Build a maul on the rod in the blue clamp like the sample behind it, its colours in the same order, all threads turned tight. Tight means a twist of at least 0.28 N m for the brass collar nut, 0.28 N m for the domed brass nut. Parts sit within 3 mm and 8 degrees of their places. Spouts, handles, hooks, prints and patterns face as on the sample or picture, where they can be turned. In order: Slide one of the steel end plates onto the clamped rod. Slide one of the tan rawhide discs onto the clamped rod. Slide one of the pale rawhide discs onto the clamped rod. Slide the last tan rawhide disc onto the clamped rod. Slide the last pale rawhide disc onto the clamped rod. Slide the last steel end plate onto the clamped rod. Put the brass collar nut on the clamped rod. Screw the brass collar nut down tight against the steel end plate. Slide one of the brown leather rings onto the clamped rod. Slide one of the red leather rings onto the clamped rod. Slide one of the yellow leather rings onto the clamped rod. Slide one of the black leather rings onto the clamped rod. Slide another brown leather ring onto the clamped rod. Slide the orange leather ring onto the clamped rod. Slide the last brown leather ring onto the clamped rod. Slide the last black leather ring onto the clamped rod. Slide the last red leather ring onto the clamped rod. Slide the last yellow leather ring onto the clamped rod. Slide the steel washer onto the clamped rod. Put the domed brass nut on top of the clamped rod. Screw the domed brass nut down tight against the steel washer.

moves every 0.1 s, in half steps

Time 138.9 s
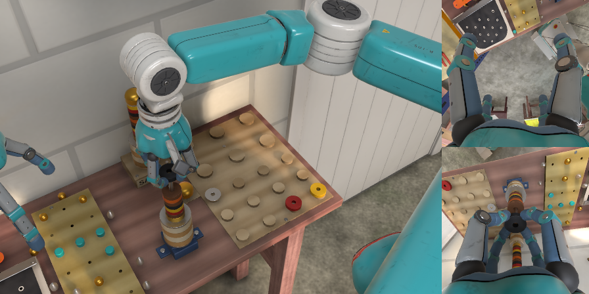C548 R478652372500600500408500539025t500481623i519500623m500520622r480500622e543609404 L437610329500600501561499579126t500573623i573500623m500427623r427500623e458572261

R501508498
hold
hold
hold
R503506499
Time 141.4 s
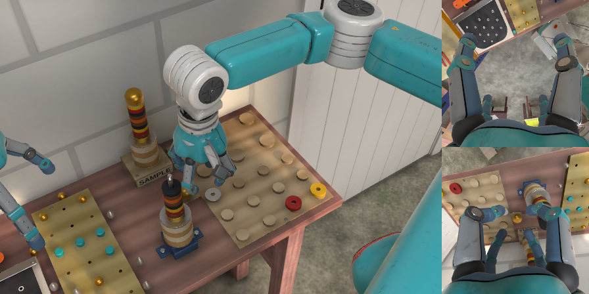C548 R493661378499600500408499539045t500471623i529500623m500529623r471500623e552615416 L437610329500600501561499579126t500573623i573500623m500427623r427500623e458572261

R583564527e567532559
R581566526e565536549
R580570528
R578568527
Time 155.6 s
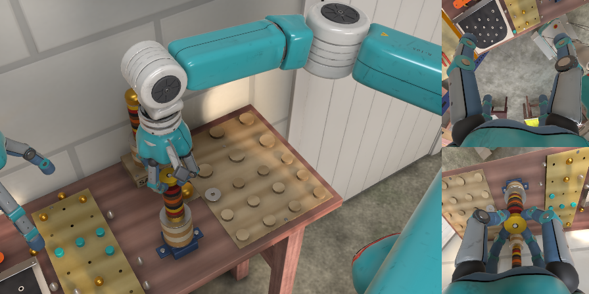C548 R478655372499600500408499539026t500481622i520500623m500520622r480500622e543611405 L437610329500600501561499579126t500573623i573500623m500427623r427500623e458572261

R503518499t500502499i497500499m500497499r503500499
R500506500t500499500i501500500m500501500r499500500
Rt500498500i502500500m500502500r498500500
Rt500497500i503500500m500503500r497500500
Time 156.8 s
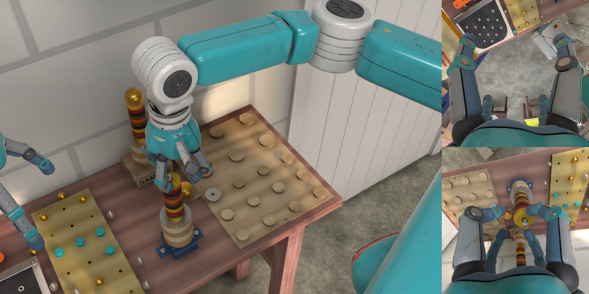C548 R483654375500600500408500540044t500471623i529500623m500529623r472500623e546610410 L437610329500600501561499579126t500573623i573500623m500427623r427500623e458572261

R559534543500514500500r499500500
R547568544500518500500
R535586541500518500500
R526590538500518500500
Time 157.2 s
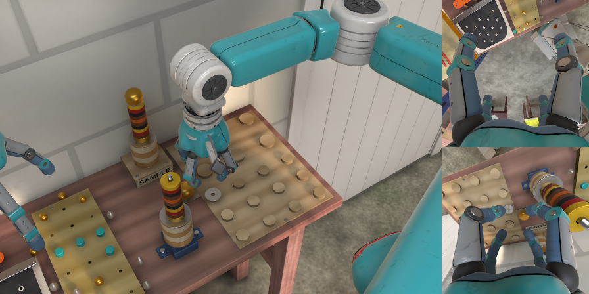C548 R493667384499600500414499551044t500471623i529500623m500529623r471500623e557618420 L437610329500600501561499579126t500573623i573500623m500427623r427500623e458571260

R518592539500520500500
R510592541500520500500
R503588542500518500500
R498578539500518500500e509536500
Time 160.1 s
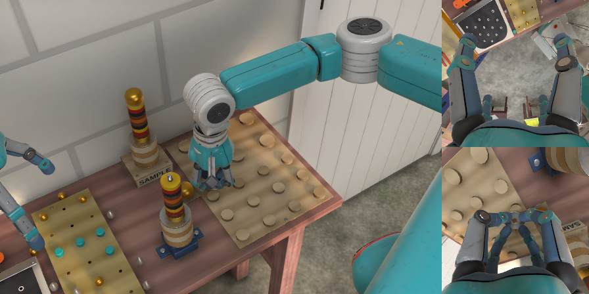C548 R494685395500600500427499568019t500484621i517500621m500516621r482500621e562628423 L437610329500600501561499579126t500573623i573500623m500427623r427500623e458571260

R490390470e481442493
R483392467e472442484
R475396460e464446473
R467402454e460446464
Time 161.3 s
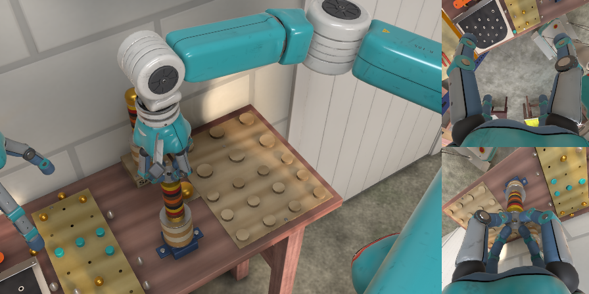C548 R478651372500600500427500568019t500484621i517500621m500516621r482500621e542608404 L437610329500600501561499579126t500573623i573500623m500427623r427500623e458572261

hold
R500496500
hold
R500498500
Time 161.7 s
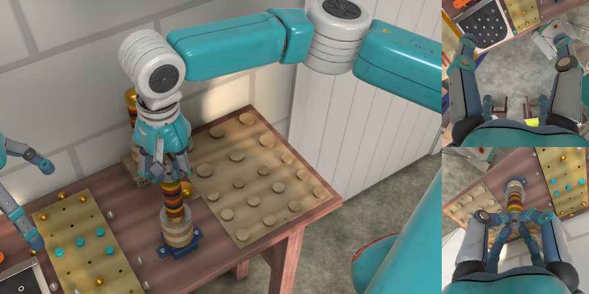C548 R478651372500600500427500568019t500484621i517500621m500516621r482500621e543608404 L437610329500600501561499579126t500573623i573500623m500427623r427500623e458572261

hold
R501502498
R503504499
R503504499
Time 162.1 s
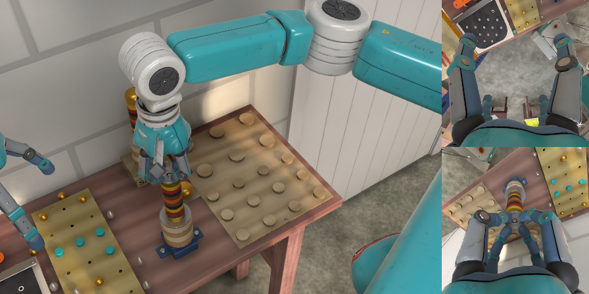C548 R478652372500600500427500568019t500484621i517500621m500516621r482500621e542609404 L437610329500600501561499579126t500573623i573500623m500427623r427500623e458572261

hold
hold
hold
R501502498
R501506498
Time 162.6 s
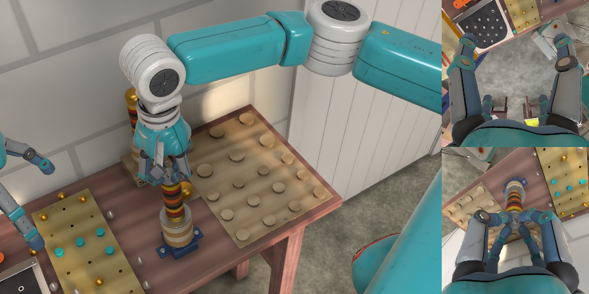C548 R478653372500600500427500568019t500484621i517500621m500516621r482500621e543609404 L437610329500600501561499579126t500573623i573500623m500427623r427500623e458572261

R503508499
R503506499i486500493
R503500499t500503498i492500496m500493496r508500496
Rt500494501i503500500m500504501r497500500
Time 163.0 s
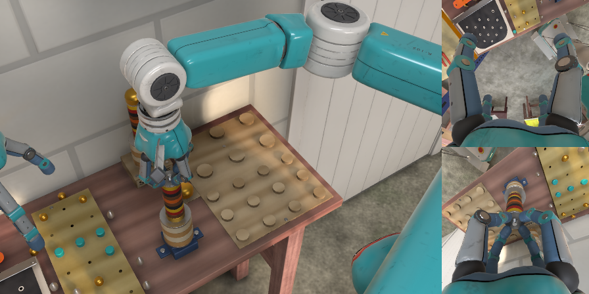C548 R478654372500600500427500568019t500484621i517500621m500516621r482500621e543610404 L437610329500600501561499579126t500573623i573500623m500427623r427500623e458572261

R501494498t500488502i511500502m500512502r489500502
Rt500487502i513500502m500514502r488500502
hold
Rm500505501
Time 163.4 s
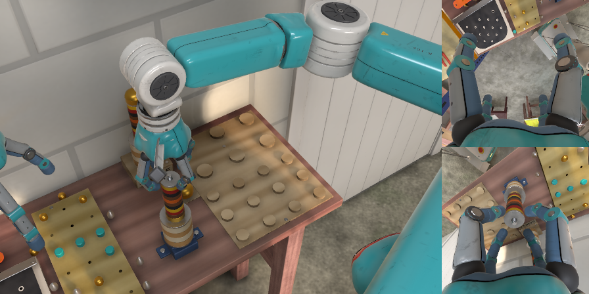C548 R478654372500600500427500568044t500471623i528500623m500528623r472500623e543610404 L437610329500600501561499579126t500573623i573500623m500427623r427500623e458572261

R504496500
R513494500500492500500m500501500
R525490499500482500500
R538486504500474500500
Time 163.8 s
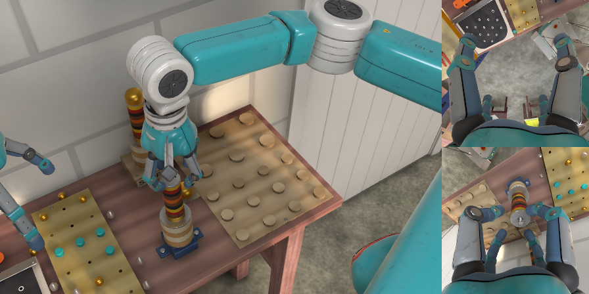C548 R480653372500600500423500563046t500470623i530500623m500530623r471500623e544610406 L437610329500600501561499579126t500573623i573500623m500427623r427500623e458572261

R547486508500466500500
R548494516500462500500
R543506522500462500500e532500539
R530522529501462498500e529510531 Le498498499
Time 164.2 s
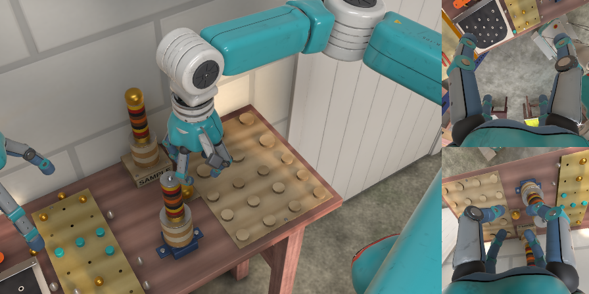C548 R490653377499600500407499538046t500470623i530500623m500530623r471500623e551610415 L437610329500600501561499579126t500573623i573500623m500427623r427500623e458572261

R513532531501462498500
R500538531500462500500
R493544532500462500500
R487540529500462500500
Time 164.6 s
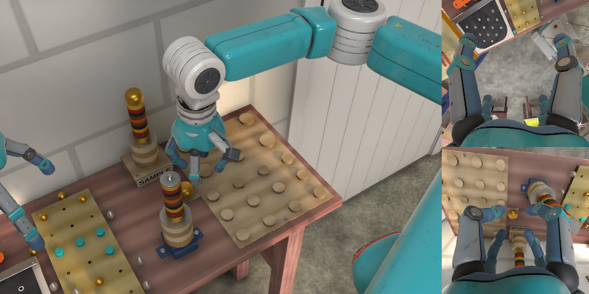C548 R490662384500600500401500510046t500470623i530500623m500530623r471500623e554615418 L437610329500600501561499579126t500573623i573500623m500427623r427500623e458572260

R484542528500462500500
R483542525500460500500
R483540525500460500500
R485542526500462500500
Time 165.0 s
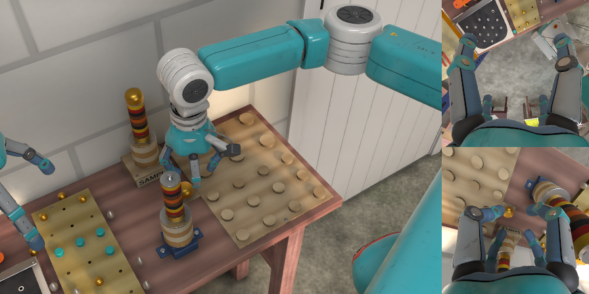C548 R486672389500600499402500481046t500470623i530500623m500530623r471500623e553620417 L437610329500600501561499579126t500573623i573500623m500427623r427500623e458572260

R483542525501462503500
R483542525501462503500
R483542525500462500500
R485542524500462500500
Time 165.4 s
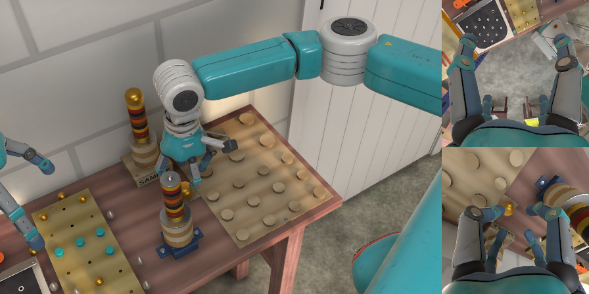C548 R482681395500600499411499454046t500470623i530500623m500530623r471500623e552624416 L437610329500600501561499579126t500573623i573500623m500427623r427500623e458572260

R486544522500460500500
R490544524502462501500
R493540523502464501500
R495532518500470500500
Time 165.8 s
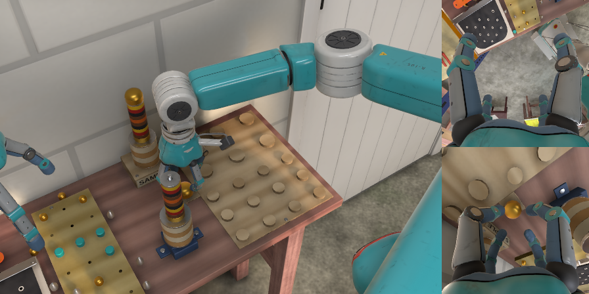C548 R480691400500600500427499432046t500470623i530500623m500530623r471500623e551629414 L437610329500600501561499579126t500573623i573500623m500427623r427500623e458572260

R498524513500480500500
R500512504500490500500
R502500501500496500500
R503496499
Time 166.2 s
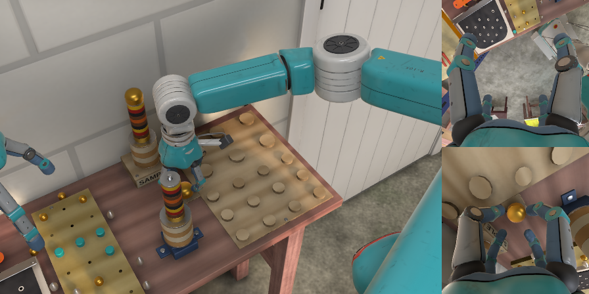C548 R479694401500600499432499427046t500470623i530500623m500530623r471500623e551631413 L437610329500600501561499579126t500573623i573500623m500427623r427500623e458572260

hold
R501500498
R501514498
R502528496
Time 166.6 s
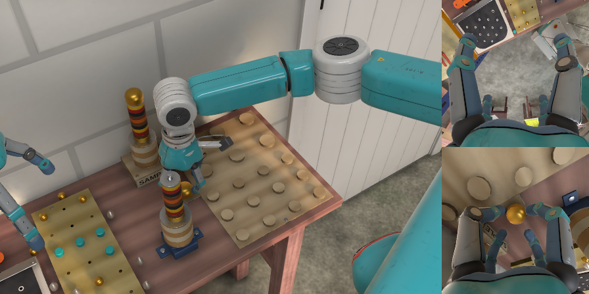C548 R479696401500600499432499427046t500470623i530500623m500530623r471500623e551631412 L437610329500600501561499579126t500573623i573500623m500427623r427500623e458572260

R502534496
R501530498
R501516498e499504497
hold
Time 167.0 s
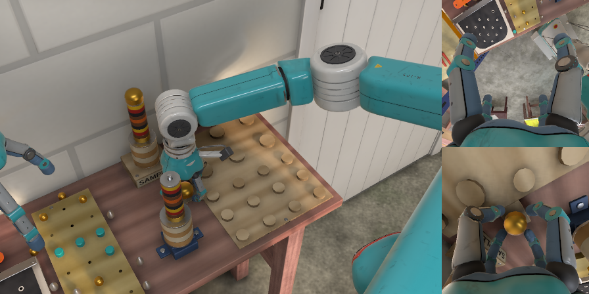C548 R479702401500600499432499427046t500470623i530500623m500530623r471500623e550634411 L437610329500600501561499579126t500573623i573500623m500427623r427500623e458572260

hold
Rt500503500i496500500m500497500r504500500
Rt500511500i488500500m500489500r512500500
R500498500t500511500i488500500m500489500r512500500
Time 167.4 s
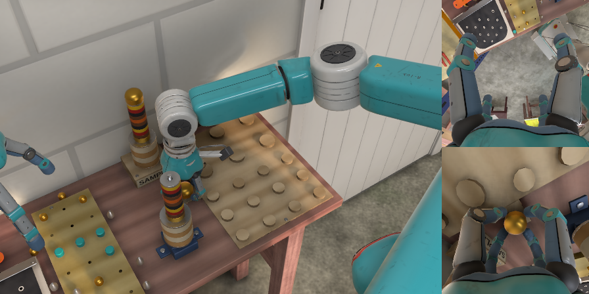C548 R479701401500600499432499427039t500474623i526500623m500527623r474500623e550634411 L437610329500600501561499579126t500573623i573500623m500427623r427500623e458572261

Ri494500500m500490500r506500500
R501498498t500501500i497500499m500499500r503500499
Rt500506497i490500495m500491496r510500495
Rt500511494i482500491m500484492r518500491
Rt500514493i479500489m500480490r521500489
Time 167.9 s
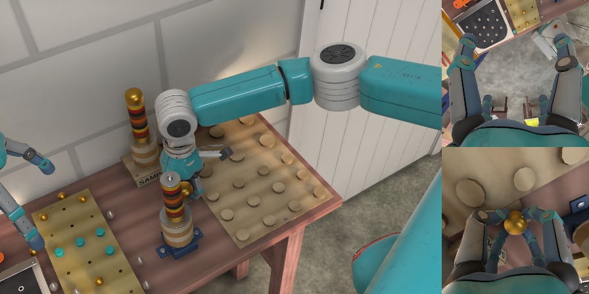C548 R479702401500600499432499427029t500479623i522500623m500522623r479500623e550634411 L437610329500600501561499579126t500573623i573500623m500427623r427500623e458572261

hold
Rr520500490
Ri480500490
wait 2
R503478499501498503500
R501456498501492503500
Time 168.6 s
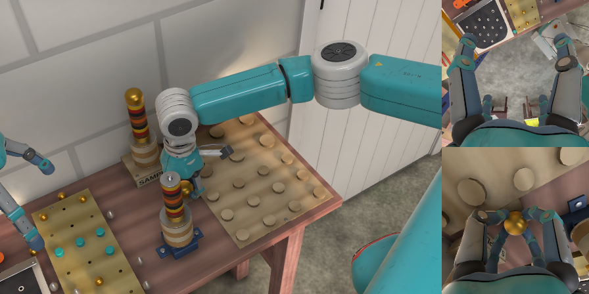C548 R479699401499600500433499426029t500479623i521500623m500522623r479500623e551634412 L437610329500600501561499579126t500573623i573500623m500427623r427500623e458572261

R501436498500482500500
R502426496500474500500
R501418494500468500500
R502416492500464500500
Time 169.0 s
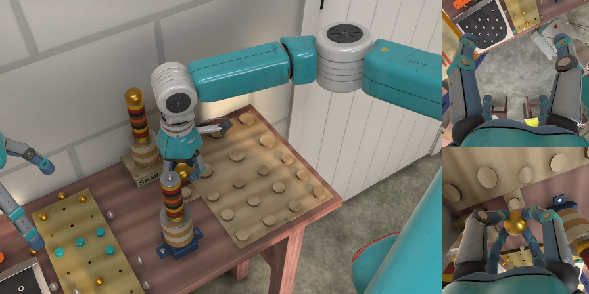C548 R479684400499600500449499414029t500479623i521500623m500522623r479500623e551626414 L437610329500600501561499579126t500573623i573500623m500427623r427500623e458572261

R500416487500464500500
R500416487500464500500e497454501
R500418482500464500500e495452497
R501418476500466500500
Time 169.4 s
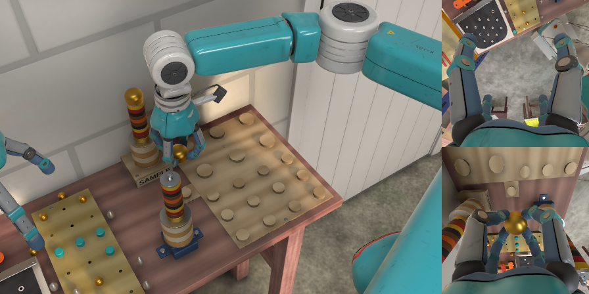C548 R479667397499600499474499403029t500479623i521500623m500522623r479500623e551617415 L437610329500600501561499579126t500573623i573500623m500427623r427500623e458571260

R499422466501466498500
R499426459500464500500
R498438447500464500500
R499450436500464500500
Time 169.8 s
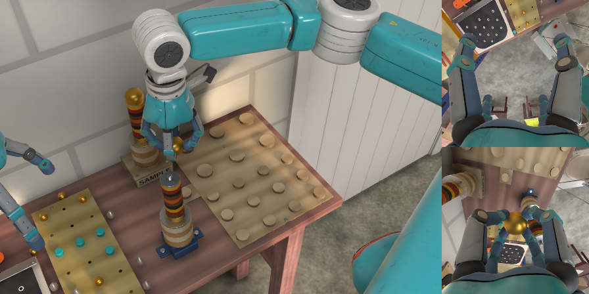C548 R479653388500600499500499400029t500479623i521500623m500522623r479500623e548609411 L437610329500600501561499579126t500573623i573500623m500427623r427500623e458571260

R497466431500466500500
R497480431500470500500
R499492441500478500500
R500496455500480500500
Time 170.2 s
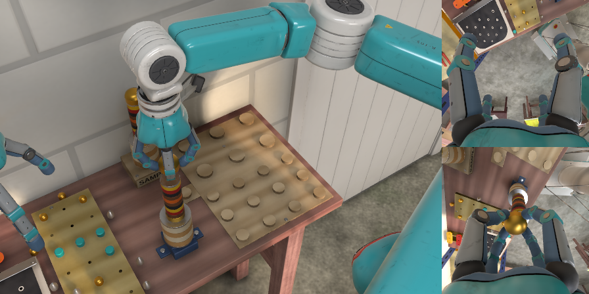C548 R478650374500600499520500402029t500479623i521500623m500522623r479500623e544607406 L437610329500600501561499579126t500573623i573500623m500427623r427500623e458571260

R501498476500452500500
R502498492500416500500e499496497
R501498498500398500500e502498501
R502496501500396500500
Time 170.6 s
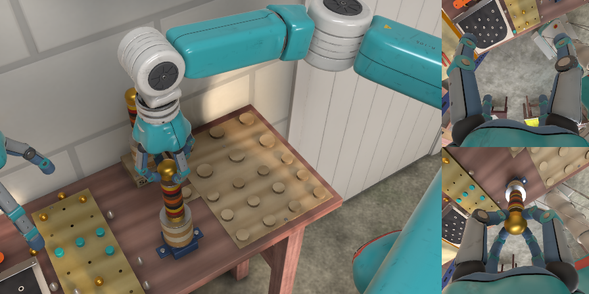C548 R478650372500600499573500431029t500479623i521500623m500522623r479500623e543606404 L437610329500600501561499579126t500573623i573500623m500427623r427500623e458571260

R503498499500396500500
R501498498500394500500
R501496498500394500500
R501496498500402500500
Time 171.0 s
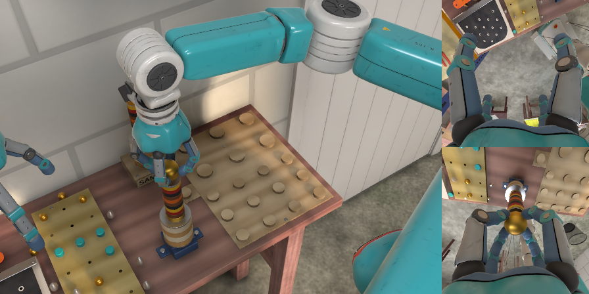C548 R478650372501600500600499492029t500479623i521500623m500522623r479500623e542607404 L437610329500600501561499579126t500573623i573500623m500427623r427500623e457571260

R503496499500438500500
R503496499500476500500
hold
hold
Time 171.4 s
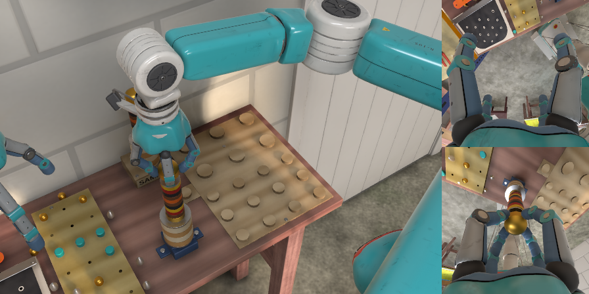C548 R478650372501600500598499520029t500479623i521500623m500522623r479500623e542608404 L437610329500600501561499579126t500573623i573500623m500427623r427500623e457571260

R501498498500490500500
R501500498500480500500
R504506497500484500500
R503508499
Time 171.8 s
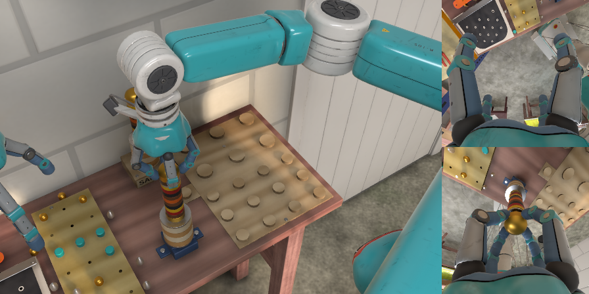C548 R478652372501600500595499530029t500479623i521500623m500522623r479500623e542608404 L437610329500600501561499579126t500573623i573500623m500427623r427500623e457571260

R503508499
R501504498
R501502498
hold
hold
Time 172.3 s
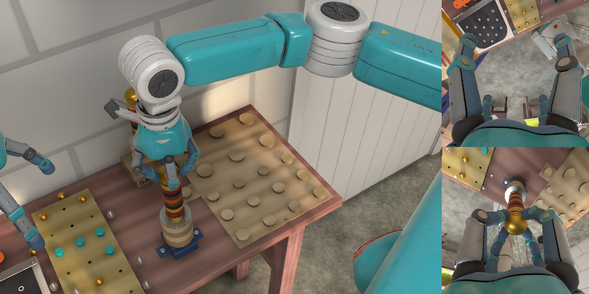C548 R478653372501600500595499530029t500480623i521500623m500522623r479500623e542609404 L437610329500600501561499579126t500573623i573500623m500427623r427500623e457571260

R501498498500522500500i481499491m500481490r519499491
R501498498500550500500
R501498498500576500500
R501498498500596500500
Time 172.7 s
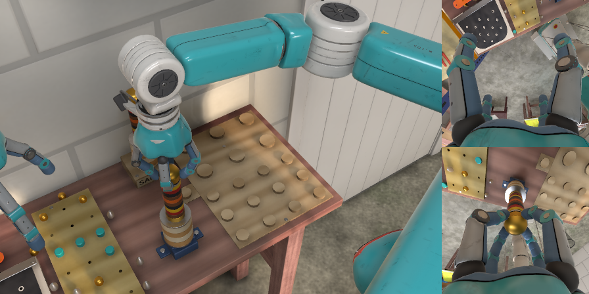C548 R478653372501600499600499497029t500480623i521500623m500522623r479500623e542610404 L437610329500600501561499579126t500573623i573500623m500427623r427500623e457571260

R501498498500606500500
R501498498500608500500e500498500
R501498498500608500500 Le500500500
R501498498500608500500e503498504
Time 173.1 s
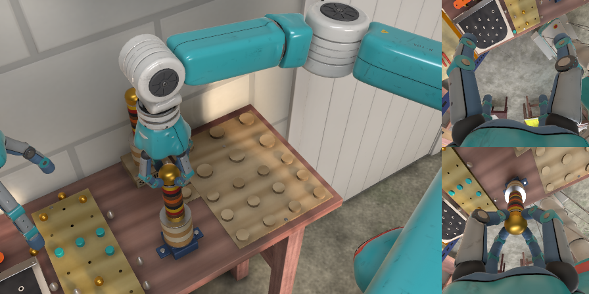C548 R478653372500600499569499427029t500480623i521500623m500522623r479500623e543610404 L437610329500600501561499579126t500573623i573500623m500427623r427500623e457570260

R501498498500608500500 Le500506500
R501498498500610500500
R501498498500608500500
R501498498500608500500
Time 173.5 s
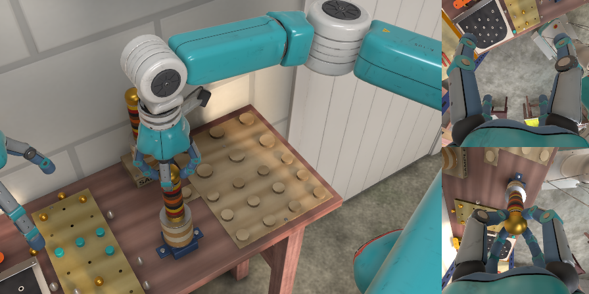C548 R478653372499600499506499400029t500479623i521500623m500522622r479500623e543609405 L437610329500600501561499579126t500573623i573500623m500427623r427500623e457571260

R501498498500608500500
R501498498500608500500
R501498498500608500500
R499498497500608500500
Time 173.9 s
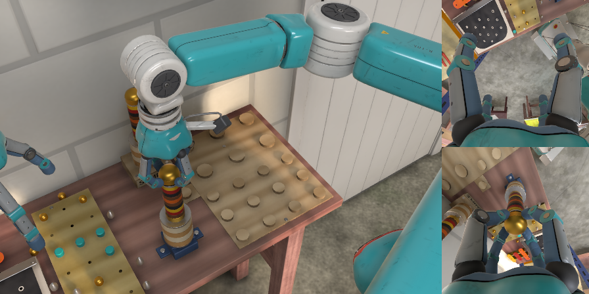C548 R478653372500600500433499426029t500479623i521500623m500521622r479500623e543610404 L437610329500600501561499579126t500573623i573500623m500427623r427500623e457571260

R499498497500608500500
R501498498499608502500
R499498497499610502500
R499498497500608500500e497500496
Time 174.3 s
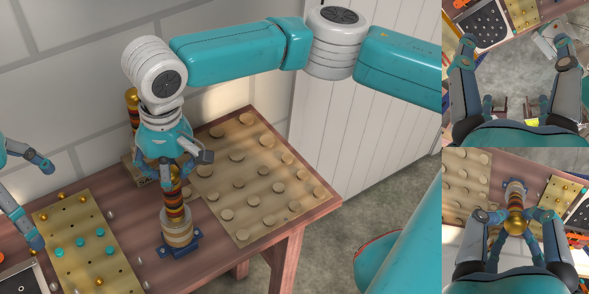C548 R478653372499600500400499506029t500479623i521500623m500521622r479500623e543612404 L437610329500600501561499579126t500573623i573500623m500427623r427500623e457571260

R499498497500608500500
R498498499500608500500
R500498500500610500500
R500498500502608501500e498502499
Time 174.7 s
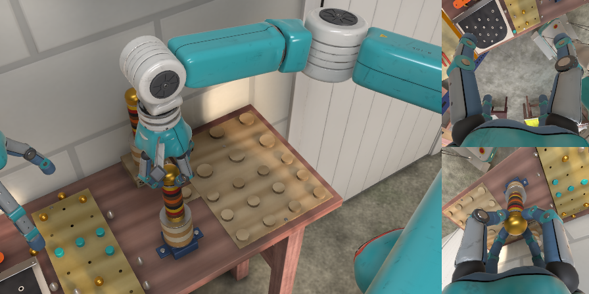C548 R478653372500600500434500576029t500479623i521500623m500521622r479500623e542612404 L437610329500600501561499579126t500573623i573500623m500427623r427500623e457570260

R500498500502608501500
R500498500500608500500
R500498500500608500500e502500501
R500500500502608501500t500510496i485499494m500486494r515499494
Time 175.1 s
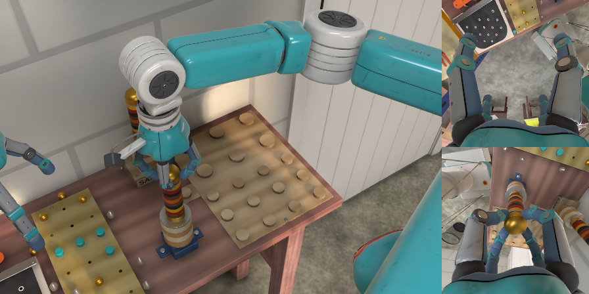C548 R478653372500600500508500600029t500479623i521500623m500521622r479500623e542613404 L437610329500600501561499579126t500573623i573500623m500427623r427500623e457571260

R500500500502608501500t500503498i495500498m500495498r505500498
R500498500500602500500t500499500i501500500m500501500r499500500
R500500500500564500500t500498500i502500500m500502500r498500500
Rt500497500i503500500m500503500r497500500
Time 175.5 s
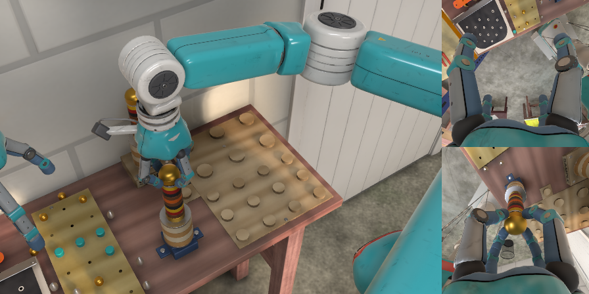C548 R478653372500600500566500575032t500478623i522500623m500523623r477500623e542613403 L437610329500600501561499579126t500573623i573500623m500427623r427500623e458571260

R501498498500504500500t500496500i504500500m500504500r497500500
Rt500492500i508500500m500508500r491500499
Ri507500500m500506500r493500500
Rt500495500
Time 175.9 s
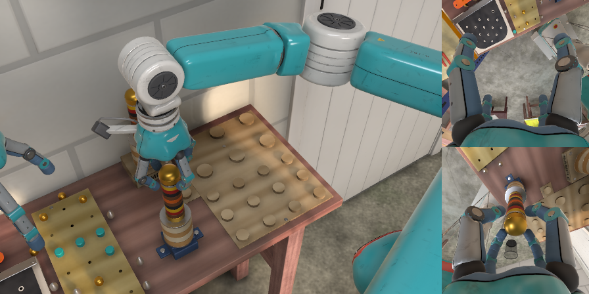C548 R478653372501600500570500572046t500470623i529500623m500530623r470500623e542614403 L437610329500600501561499579126t500573623i573500623m500427623r427500623e458571260

R503496499500492500500i503500500
R503498499500454500500m500501500
R503498499500412500500
R503498499500392500500e504490505
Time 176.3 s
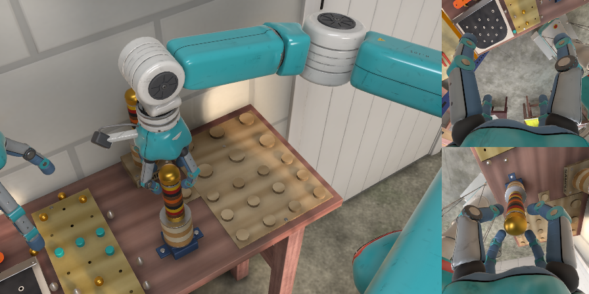C548 R478653372501600500542500591049t500468623i532500623m500531623r469500623e542614403 L437610329500600501561499579126t500573623i573500623m500427623r427500623e458571260

R500496500499390502500
R500496500499390502500
R501496498500388500500
R501496498502386501500
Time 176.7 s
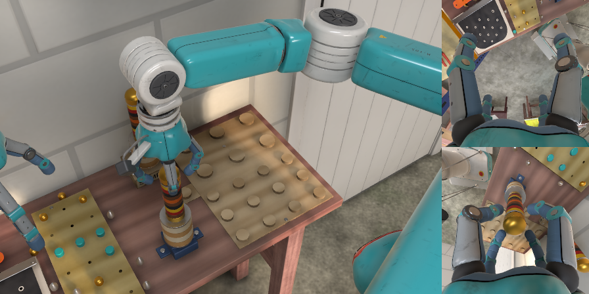C548 R478653372500600500473500596050t500468623i532500623m500532623r469500623e542612404 L437610329500600501561499579126t500573623i573500623m500427623r427500623e457571260

R501496498502388501500
R503498499500388500500
R503498499500388500500e504494505
R501498498500388500500
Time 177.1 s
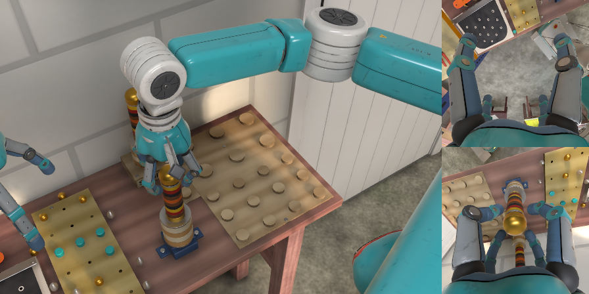C548 R478653372499600500406499535050t500468623i532500623m500532623r469500623e543612404 L437610329500600501561499579126t500573623i573500623m500427623r427500623e457571260

R501496498500388500500
R504498497500388500500
R503498499500388500500
R503498499500388500500
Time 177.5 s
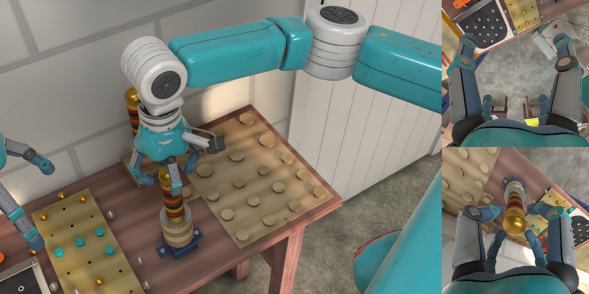C548 R478653372499600499411499455050t500468623i532500623m500532623r469500623e543612404 L437610329500600501561499579126t500573623i573500623m500427623r427500623e457571260

R501496498500388500500e502490501
R501496498502388501500
R500496500502388501500
R503498499500386500500
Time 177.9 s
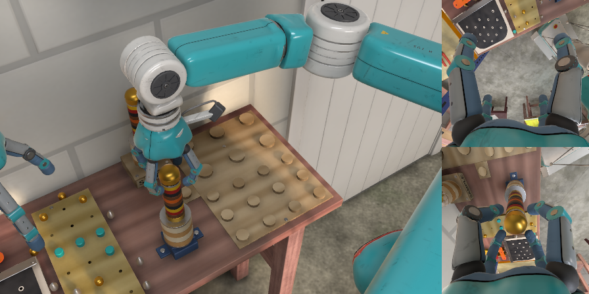C548 R478653372499600499473499404050t500468623i532500623m500532623r469500623e543610404 L437610329500600501561499579126t500573623i573500623m500427623r427500623e457571260

R503498499500388500500
R503496499500388500500
R501496498500388500500t500503500i496500500m500497500r505500500
R501498498500388500500t500504500i495500500m500496500
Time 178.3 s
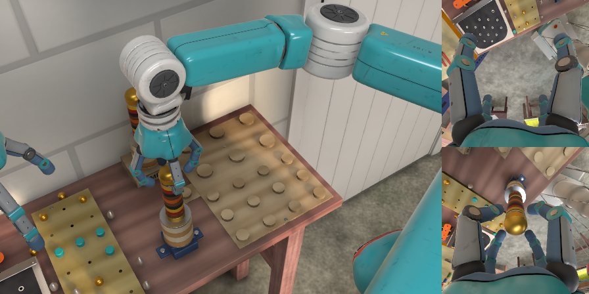C548 R478653372500600499552499415049t500469623i531500623m500531623r469500623e542611404 L437610329500600501561499579126t500573623i573500623m500427623r427500623e457571260

R501498498500388500500t500504500i495500500m500496500e502492501
R503496499500388500500t500501500i497500499r504500499 Le500500500
R502496501499388502500t500506499i491500497m500492498r510500497
R501496498499388502500t500504500i495500500m500496500r505500500
